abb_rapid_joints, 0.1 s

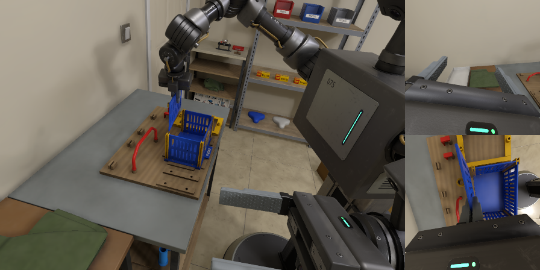R joints 122 17 -135 90 -76 27 74, 556 -302 236, -7 -30 -95, -97 23 0, 3. L joints 16 82 12 142 -40 -31 -89, 509 377 447, 97 -24 -7, -25 -90 -36, 110. Torso joints 781. Base. Camera 569 507 653, -13 -80 -58, -99 9 11
T_ROB_R: MoveAbsJ [122.1,17.1,-134.6,90.3,-76.0,26.8,74.1], vmax, fine, tool0;
T_ROB_R: g_MoveTo 3.2;
T_ROB_L: MoveAbsJ [16.3,82.3,11.9,141.7,-39.8,-31.1,-88.5], vmax, fine, tool0;
T_ROB_L: g_MoveTo 110.0;
Set_torso [781.3];
Set_base [0.0,0.0,0.0];

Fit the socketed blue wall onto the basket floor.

T_ROB_R: MoveAbsJ [121.9,16.4,-134.9,90.4,-75.6,28.4,79.5], vmax, fine, tool0;
T_ROB_R: g_MoveTo 0.0;
T_ROB_L: MoveAbsJ [16.2,82.1,11.9,141.7,-39.8,-31.2,-88.6], vmax, fine, tool0;
